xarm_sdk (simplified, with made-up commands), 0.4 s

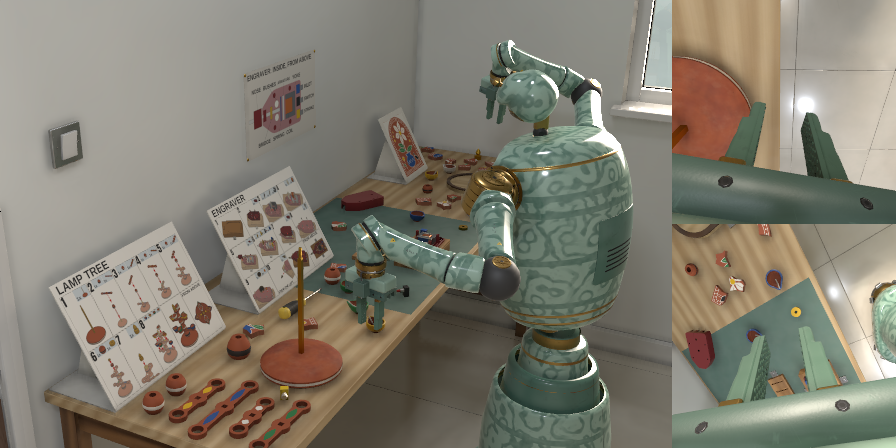R 456 -334 379, 20 -17 -97, -98 1 -20, 29. L 169 569 130, -1 0 -100, -100 -7 1, 35. Base. Camera -973 1906 1079, 63 -68 -38, -73 -68 1
right.set_servo_cartesian([455.9, -333.7, 378.9, -168.2, -9.5, -92.6])
right.set_gripper_position(221)
left.set_servo_cartesian([169.3, 569.1, 130.3, 179.4, 0.0, -86.2])
left.set_gripper_position(270)
base.move(0.0, 0.0, 0.0)

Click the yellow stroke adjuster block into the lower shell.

right.set_servo_cartesian([456.2, -333.7, 378.9, -168.2, -9.5, -92.6])
left.set_servo_cartesian([136.7, 669.9, 131.4, 179.2, 0.6, -64.6])
base.move(0.0, -0.2, 0.0)
